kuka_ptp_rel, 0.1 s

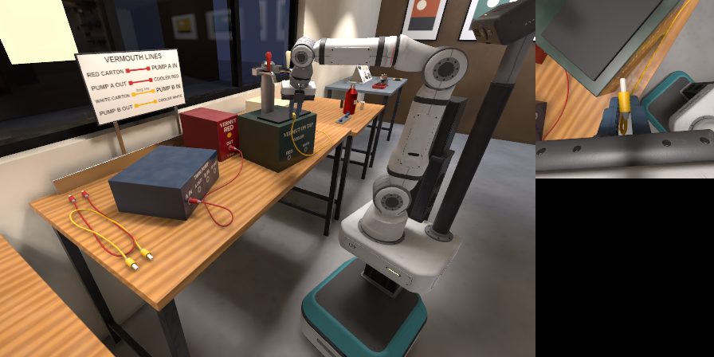R joints 60 -11 102 -18 79 70, 183 -358 251, -19 -30 -94, -79 61 -4, 14. Torso joints 310. Base. Camera 866 286 507, -57 -66 -49, -76 65 0

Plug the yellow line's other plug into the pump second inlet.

PTP_REL {A1 -2.53, A2 0.60, A3 0.04, A4 0.23, A5 -1.85, A6 -3.29}
GRIP(0.5)
